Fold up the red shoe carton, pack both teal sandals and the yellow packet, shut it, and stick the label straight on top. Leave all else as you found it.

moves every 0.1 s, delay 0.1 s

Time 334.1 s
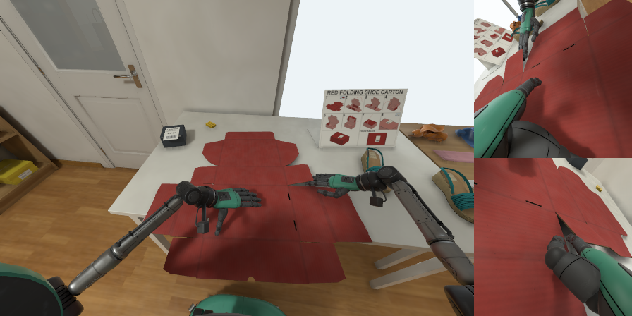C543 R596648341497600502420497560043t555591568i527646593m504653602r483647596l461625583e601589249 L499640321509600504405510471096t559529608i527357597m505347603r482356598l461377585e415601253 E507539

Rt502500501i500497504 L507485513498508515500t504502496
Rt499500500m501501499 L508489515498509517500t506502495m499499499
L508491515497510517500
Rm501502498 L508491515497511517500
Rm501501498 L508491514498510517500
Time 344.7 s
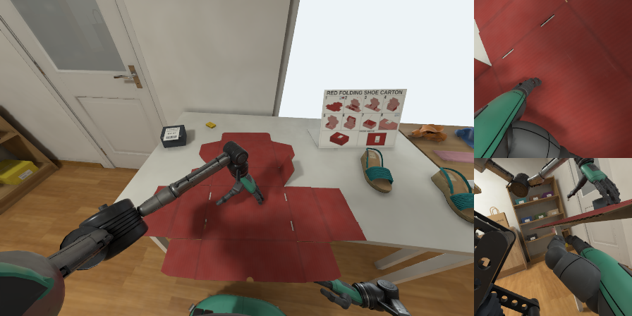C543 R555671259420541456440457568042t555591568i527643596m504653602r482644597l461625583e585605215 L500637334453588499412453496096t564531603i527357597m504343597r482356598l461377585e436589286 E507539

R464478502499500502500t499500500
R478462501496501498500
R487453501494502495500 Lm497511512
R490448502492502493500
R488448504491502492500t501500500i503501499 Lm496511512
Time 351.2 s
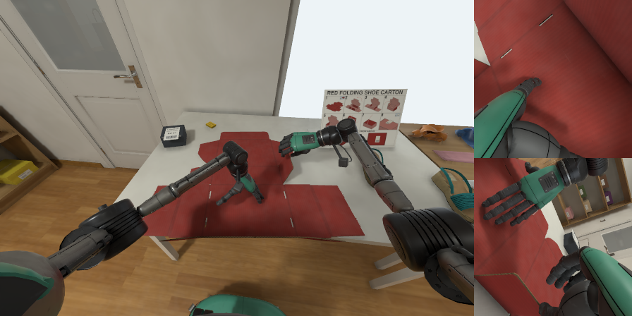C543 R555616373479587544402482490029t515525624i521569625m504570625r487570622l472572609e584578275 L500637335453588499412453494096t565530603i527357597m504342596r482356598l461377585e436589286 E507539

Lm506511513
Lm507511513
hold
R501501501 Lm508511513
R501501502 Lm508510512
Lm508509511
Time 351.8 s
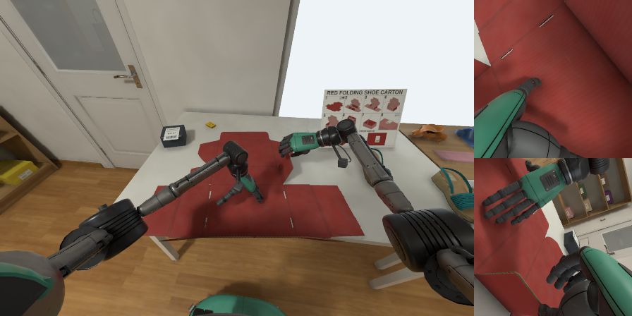C543 R555616373480587545402482491030t515525624i521569625m504570625r487570622l472572609e584578276 L500637335453588499412453493096t565530603i527357597m504343597r482356598l461377585e436589286 E507539

Lm508506508
Lm508505505
Lm508503503
R500501501t500502500i500499500m500498500r500497500l500498500 Lm508501500
R501508502t500505500i500497500m500495500r500494500l500495500 Lm507498497
R501516505500500501500m500495500l500495500 Lm507497495
R501521507t500504500i500497500m500495500r500494500l500495500 Lm506497496
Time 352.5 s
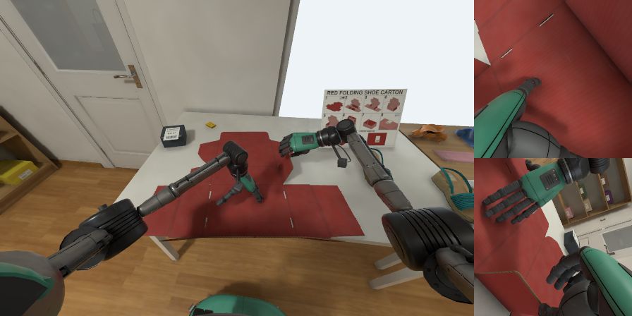C543 R556618374480587545402482491024t515528624i521567625m504566625r487565622l472569609e583577277 L500637335452588499412452493096t565530603i527357597m505340593r482356598l461377585e436589286 E507539

R501522507500499501500t500504500i500497500m500495500r500494500l500495500 Lm506501501
R502522507500499501500t500504500i500497500m500495500r500494500l500495500 Li500499500m504505508
R502521506t500504500i500497500m500495500r500494500l501495500 Li500499500m501510514r500499500
R500514504500500501500t500504500i500497500m500495500r500494500l501495500 Li500499499m499510514r500500501
Rt500504500i500496500m500495500r500494500l500495500 Li500499498m498510514r501500500
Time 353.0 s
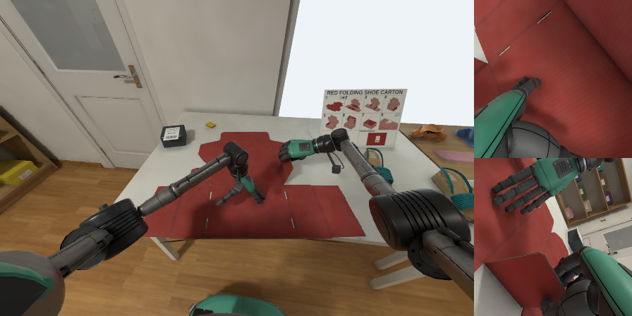C543 R556629377477587544403480490012t515533624i521563625m504559625r487557622l472561609e576569284 L500637334451587498413451494096t565530603i527356597m506338590r482355597l461377585e437589286 E507539

Rt500504500m500495500r500495499l500495500 Li500497496m498510513r500501500
Rt500504500i500496500m500495500l500495500 Lm498510513r500499499
Rt500505500i500496501m500495500r500499500l500496500 Lm499510513r500500499
Rt499500500 Li500500499m500510513
R499497498498501497500i500495500m500499499 Lm502510513
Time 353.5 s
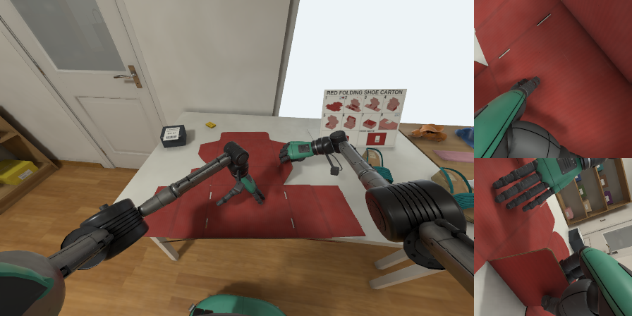C543 R556629377477587544403479490002t515538625i521558626m504552626r487552622l472554609e576569284 L500637334452588499412452495096t565530603i527354594m503339592r482355598l461377585e437589286 E507539

R496492492497502493500t500502499i500494499m500498499l500499500 Lm503510513
R494488485496502491500t501516495i500493497m500496498r500498499l500496500 Li501497496m505510513
R492485479495503490500t503529488i499489494m501492496r501496498 Lm505510513
R492485473494503490500t505537481i499485492m501489494r501495498 Li501497496
R492487465493504492500r501495498 Li500499499
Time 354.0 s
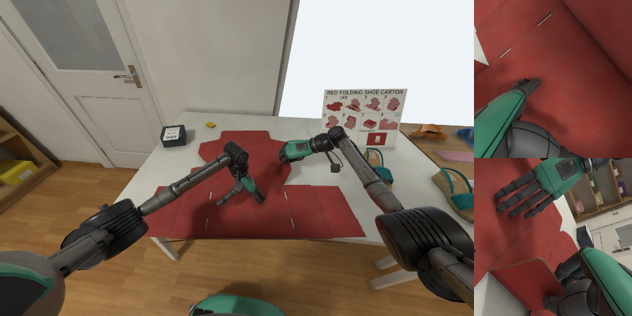C543 R554625370491591539400492495000t514539624i521552624m504551626r487551622l472550609e584581272 L500637334452588499412452495096t565530603i527354594m508339592r483356597l461377585e436589285 E507539

R494490460492504495500t506535482 Lm495510513
R495496458493503497500m502491495 Lm488510513
R496504457493502499500t507536481 Lm488510513
R497514458493501500500i494485492
R495521462492501500500t507535481i494486493 Lm488510513
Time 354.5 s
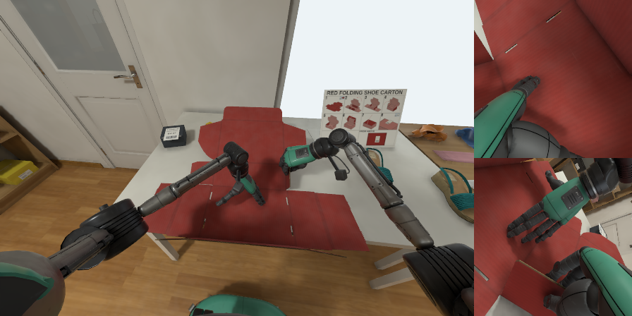C543 R552621351500595532400500501000t512539624i526552625m503550625r488549621l472549609e594589258 L500637334452588499412452498096t565530603i527354594m515341593r483356597l461377585e437589286 E507539

R490525472492502501500 Li500501501m488510513
R484526483491505501500t509533483i500483492m502489495l501498499 Lm488510513
R478522496490509502500 Li500501501m488510513
R477516504491510503500 Li500502502
R485512505 Lm488511513
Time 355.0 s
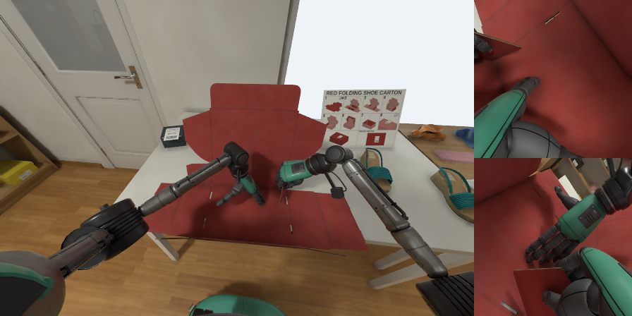C543 R544627340501598521401499511000t518543623i525558626m503549624r488546620l472548609e592593254 L500637334452588499412452498096t565530603i527355595m513341594r483356597l461377585e437589287 E507539

Ri494478490m501495497
R497506502
Rt498532483i494479491m501497499 Lm488510512
Lm488508511
Rt494533483i490481492m500499500 Lm488507510
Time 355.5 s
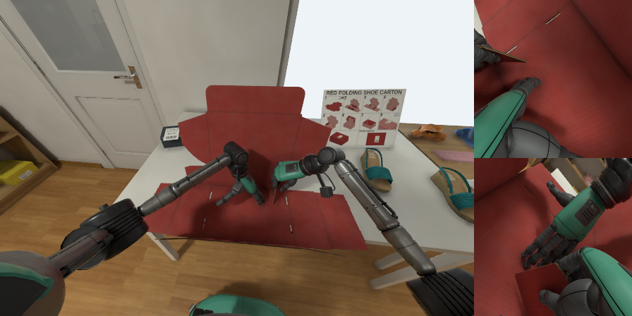C543 R542628341501598518401498515000t523541624i530557626m504546623r488546620l472548608e591593254 L500637334452588499412452498096t565530603i527357597m513342595r483356597l461377585e436589286 E507539

R496506501 Lm488507510
R497508499503499500500i492478491 Lm488510513
R499508497507499500500t497530483i499476489m501495497e507503487 L495503501500497506500
R501509495509500500500 L488485497500498503500m488510513
R501510495508500500500t495530483i497478490 L479469492500499499500m488511513
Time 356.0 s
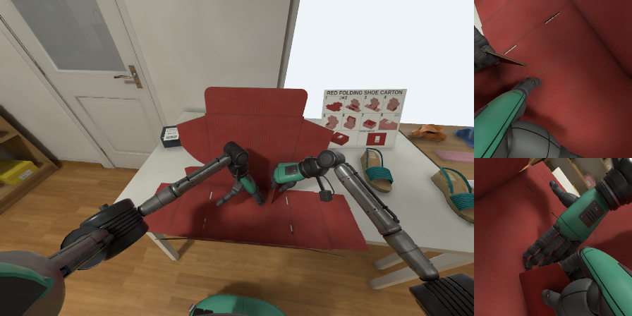C543 R542629339502597524401498515000t519544623i523558626m504549625r488546620l472548608e594594250 L499636333452588499412452497096t565530603i527357597m507343598r483356597l461377585e434589286 E507539

R501510495508500499500 L466463492500499495500m492509508
R502510496508500499500 L455468494500498493500m500499499
R502508498505500499500t496527485i502475489m501490495 L448474498500497491500m505495495
L446477500500497491500m506494494
L445481501500497492500m504497496
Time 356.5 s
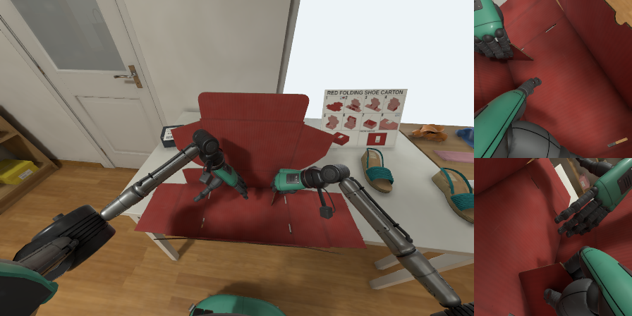C543 R542631337503593536401497516000t517546622i519559626m504551626r488546620l472548608e596595243 L480621330464593499407464495096t565530603i527357597m502349605r483356597l461377585e413586277 E507539

R502507499t494527485i499478490 L444484501500497493500
L444488503500497494500m501499499
Ri497481492 L444491505500497495500
Rt490530483i492485494m500493496 L444494507500497496500
L443495508500497497500
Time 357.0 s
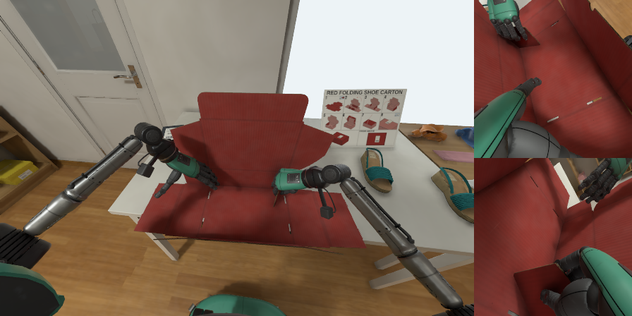C543 R542631337503593536401497516000t520544623i526558626m504550625r488546620l472548608e596595243 L452614332476597498404476489096t565530603i527357597m504347602r483356597l461377585e394578265 E507539

Rt492529484i495481492 L443496508500498497500
Rt493527485i498477490m502490495r500498499 L444497509500498497500
L444497509500498497500
Rt494526486i501474488 L449496508500498497500
Ri503473488m502489494 L468498505
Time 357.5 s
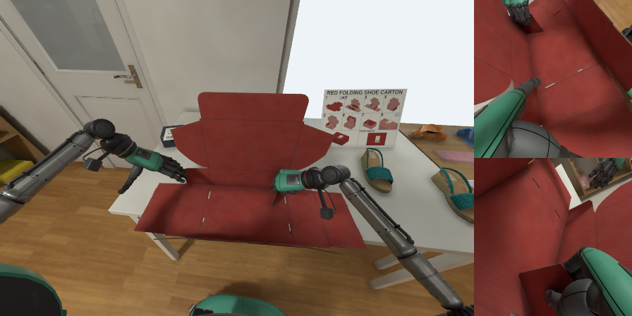C543 R542631336503594535401497515000t515546622i516559626m503552626r488547620l472548608e596595243 L424612336482598498403482485096t565530603i527357597m504347602r483356597l461377585e385570257 E507539

Ri502474488 L489500502499499500500
Rt493527485i499478491
hold
hold
Rt492526485i499477490r500499500
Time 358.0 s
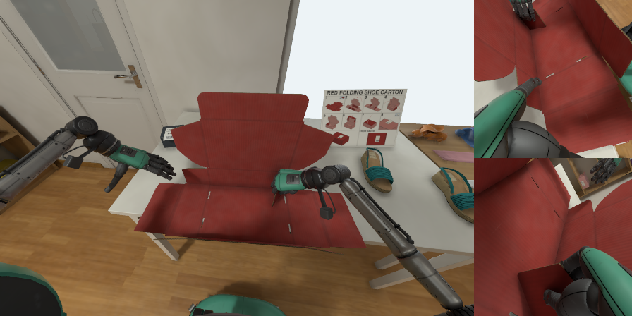C543 R542631337503593536401497516000t516545623i521559626m503551626r488546620l472548608e596595243 L419612336483599497403483484096t565530603i527357597m504347602r483356597l461377585e385569257 E507539

hold
Rt492526485i500476489 L501501501
R501506502500499500500i503474488r501498499 L501501502
hold
Ri500478490 L500500501
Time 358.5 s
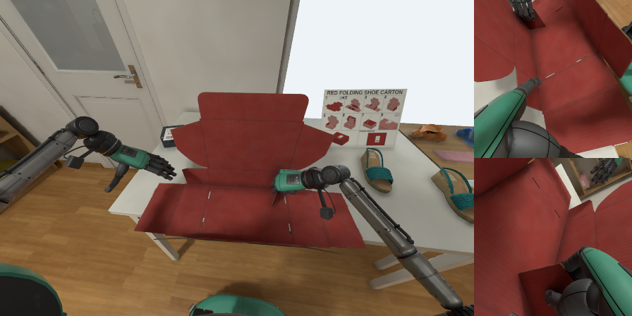C543 R542631337503593536401497516000t515545623i520559626m503551626r488546620l472548608e596595243 L419612336483599497403483484096t565530603i527357597m504347602r483356597l461377585e385570257 E507539

hold
Lt504498500
Ri497480492r500499500 Lt508487504
Lt510476506
Lt513478501
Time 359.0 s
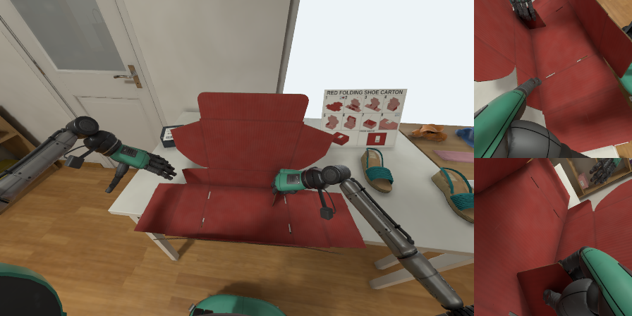C543 R542631337503593536401497516000t517545623i522560626m503551626r488546620l472548608e596595243 L419612336483599497403483484096t571523605i527357597m504347602r483356597l461377585e385570257 E507539

R500506501i498477491 Lt511469500
Lt505463501
Lt500461501
Ri497480492r500498499 Lt493462501
Lt490463498
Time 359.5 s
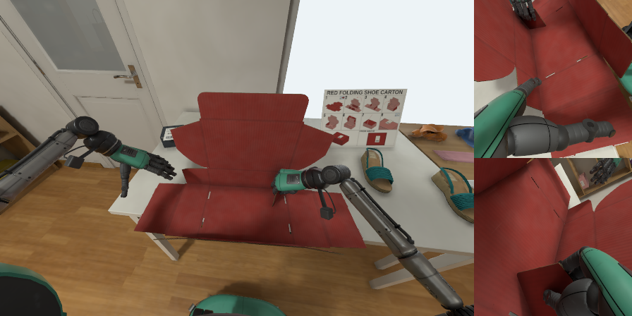C543 R542631337503593536401497516000t517545623i524559627m503551626r488546621l472548608e596595243 L419612336483599497403483484096t582472608i527357597m504347602r483356597l461377585e385570257 E507539

Lt488469496
Ri497478491 Lt490477494
Lt495485491
Lt498487487
Rt493526486i500476490 Lt499488485
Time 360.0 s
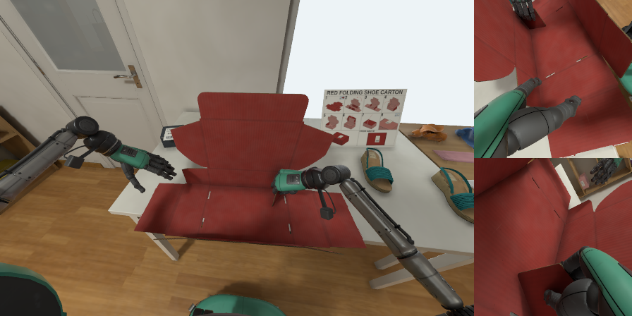C543 R542631337503593536401497516000t515545622i519559627m503551626r487546620l472548608e596595243 L419612336483599497403483484064t569431600i527357597m504347602r483356597l461377585e385570257 E507539

L498503505500500502500t497489485
L489514519499499508500t494490486
Ri501476489 L483526535498498513500t492492489
L487532547498499512500t491494491
L499531549498500509500t491496493
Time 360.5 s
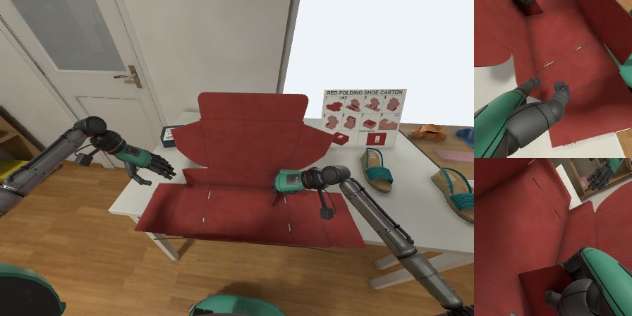C543 R542631337503593536401497515000t515544623i521559627m503551626r487546620l472548608e596595243 L414619345472596495406471483047t562414578i527357597m504347602r483356597l461377585e393573269 E507539

Ri498480491m502491495 L516527544t493498495
Ri497481492 L529521534t496499497
L535514513
L531508491502501500500t500499498
Ri498479491m501490494 L519505470502502499500t501498497
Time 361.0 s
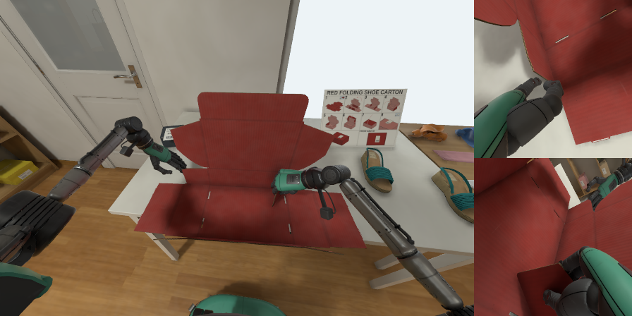C543 R542631337503593536401497516000t516545623i522559627m504551626r488546620l472548608e596595242 L424629360467594493407466484044t554411571i527357597m504347602r483356597l461377585e405577280 E507539

L508503458501502497500t501498497
L507503454500502496500
Rt492527485i495483493m502491495 L514503455500502496500i501499499
L525504461500501496500i501498498
L533505467500499496500i502498498
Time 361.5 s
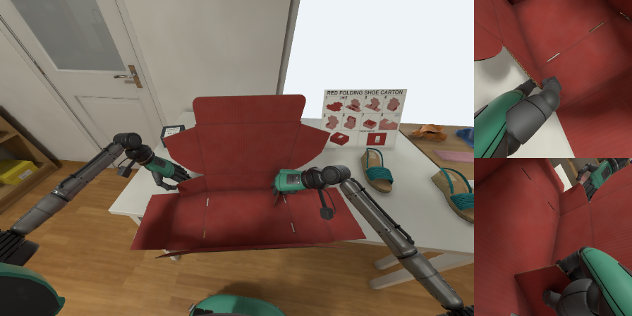C543 R542631337502593536401497515000t516544623i524558626m504552626r487548621l472548608e596595243 L431631339471596497405471486042t555409568i525357598m504347602r483356597l461377585e393579262 E507539

Ri498480492m501488494r502495498 L541505474499498496500i506496495
L544504482499497496500t497500499i510495494
L547502491500495497500i510496494
Ri496484494m501487493r501494497 L548501499500494499500i508498496
L548500509500493500500i504499498
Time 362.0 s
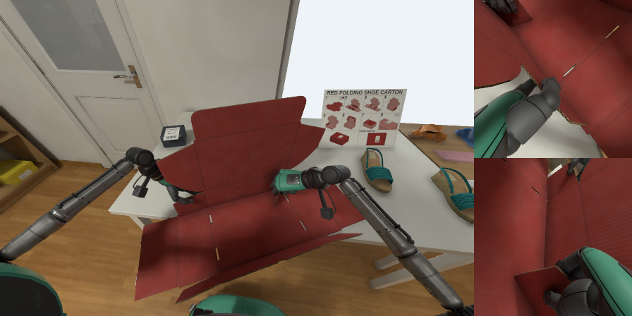C543 R542631337502593536401497515000t516543623i525557626m504552626r488549622l472548608e596595243 L452633329476597495405476479044t554409567i531354593m505347602r483356597l461377585e397584260 E507539

L541499509500493500500t501500501i499499498
Rm499486492 L515496491t501499502i492502503
L486492471500500500500t497497502i493503505
Rt504531484i496480491m498488494r501496498 L465491463500504499500t494495501
L456491467500506497500t496495500i500502502
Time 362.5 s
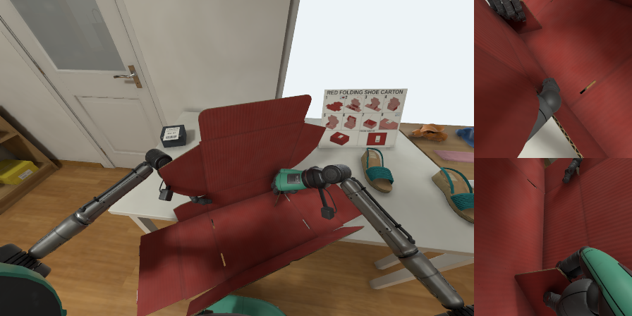C543 R542631336502593536401497515000t515543623i524556626m506552626r487548622l472548608e596595243 L459631323478597494406477474042t554408570i526355595m505347602r483356597l461377585e393583255 E507539

L450494476500507495500t500497499i502499499e463462463
L446496484501508493500t509501500i506497495e470462466
L444498491501509491500t518506499i510497495e479470470
L442500497501510490500t521509500i509497495e489484476
Rt502531484m504488493 L441502501500509490500t507504500i501497496e498497483
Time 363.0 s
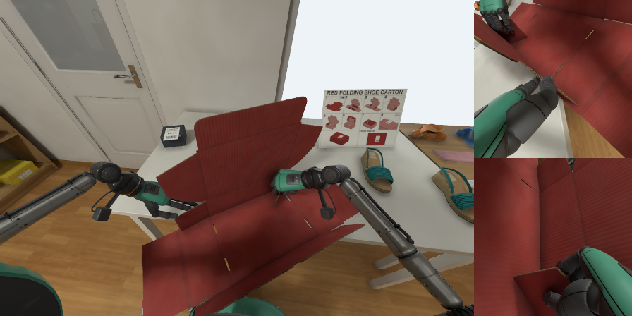C543 R542631337502593536401497515000t516543623i524556626m501551626r487549622l472548608e596595243 L434628314490599499402490486042t563407569i531355595m505347602r483356597l461377585e380567239 E507539

L446503503500508491500t496500500i496498498
L466502502t491497501i494502503
L486502502500502498500t491498500
Rt500530484m499489494 L498501501t491500498i498502503
Li499502503
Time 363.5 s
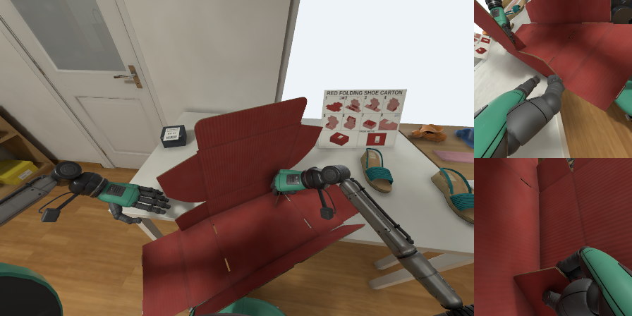C543 R542631337502593536401497515000t517543623i524556626m506552626r487549622l472548608e596595243 L417629314501600501400501495043t560408570i527354594m505347602r483356597l461377585e380569236 E507539

hold
Rm502487493 L498501487499497500500i500501500e504509483
L495500466499493500500i500499498e511518456
L499501450499489501500i501498497
Rt499530483m496490494 L509501446500489501500i501496495
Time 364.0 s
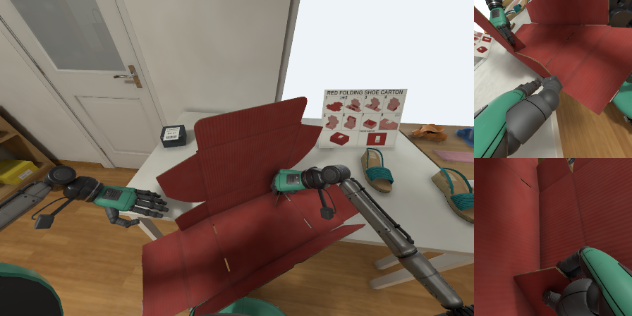C543 R542631337502593536401497515000t517543623i524556626m509552627r487548622l472548608e596595243 L416629305501600500401501489042t555409567i526357598m504347602r483356597l461377585e384574221 E507539

L520503448500489501500
L527504450499489500500
Rt499530484m499488494r501494497 L536506464499490500500i500500499
L546508484499491500500i500501501
L552511503500492500500i500502503
